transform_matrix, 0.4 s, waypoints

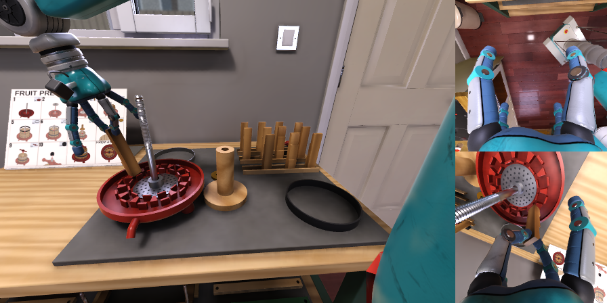R 584 -154 184, -3 -28 -96, 94 31 -12, 5, tips 0 -8 122, 75 0 122, 0 11 123, -75 0 121. L 411 289 403, 0 0 -100, 0 -100 0, 126, tips 0 73 123, 73 0 123, 0 -73 123, -73 0 123. Base. Head -46 24. Camera 141 -67 298, 63 -66 -41, -72 -70 0
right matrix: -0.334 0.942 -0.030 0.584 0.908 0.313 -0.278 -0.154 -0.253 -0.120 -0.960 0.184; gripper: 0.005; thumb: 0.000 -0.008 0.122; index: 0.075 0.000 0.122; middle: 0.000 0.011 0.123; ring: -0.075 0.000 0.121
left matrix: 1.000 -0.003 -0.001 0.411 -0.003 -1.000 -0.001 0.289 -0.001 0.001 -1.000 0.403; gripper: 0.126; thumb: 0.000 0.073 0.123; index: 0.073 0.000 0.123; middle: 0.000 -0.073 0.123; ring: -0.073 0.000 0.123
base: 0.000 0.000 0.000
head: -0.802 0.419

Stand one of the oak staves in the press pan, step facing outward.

right matrix: -0.313 0.948 0.062 0.573 0.938 0.319 -0.138 -0.174 -0.151 0.015 -0.988 0.180; gripper: 0.000; thumb: 0.000 0.011 0.109; middle: 0.000 -0.021 0.098
